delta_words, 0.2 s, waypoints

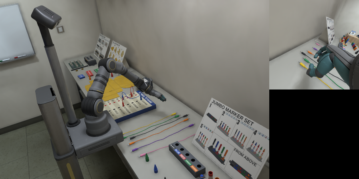R 81 853 1467, 44 86 25, 58 -5 -81, 13, tips 14 21 91, 14 58 91, 6 37 62. Base. Camera 981, -6 45 89, 99 14 0

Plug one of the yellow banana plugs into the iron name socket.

R right 22 down 49 near 17 tipaway 4 cw 10 tipright 1 close 1t500500500i500500500m500500500
